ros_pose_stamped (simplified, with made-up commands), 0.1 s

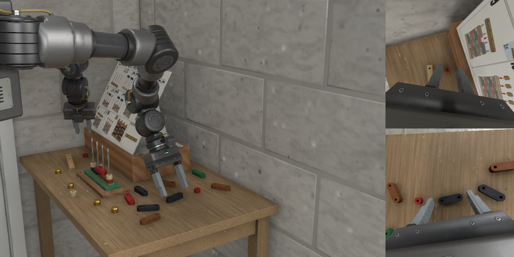R 513 -337 36, -8 -47 -88, -99 17 0, 79. L 659 179 108, 38 27 -88, 57 -82 0, 34. Camera -582 -1118 589, 81 53 -26, 54 -84 -1
right_pose: {position: {x: 0.5125, y: -0.3371, z: 0.0360}, orientation: {x: 0.626, y: -0.741, z: 0.156, w: 0.187}}
right_gripper: {position: 0.0787}
left_pose: {position: {x: 0.6592, y: 0.1793, z: 0.1076}, orientation: {x: -0.925, y: -0.291, z: -0.230, w: 0.074}}
left_gripper: {position: 0.0338}

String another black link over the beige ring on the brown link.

right_pose: {position: {x: 0.5120, y: -0.3378, z: 0.0198}, orientation: {x: 0.626, y: -0.741, z: 0.156, w: 0.186}}
left_pose: {position: {x: 0.6594, y: 0.1791, z: 0.1074}, orientation: {x: -0.925, y: -0.291, z: -0.230, w: 0.074}}
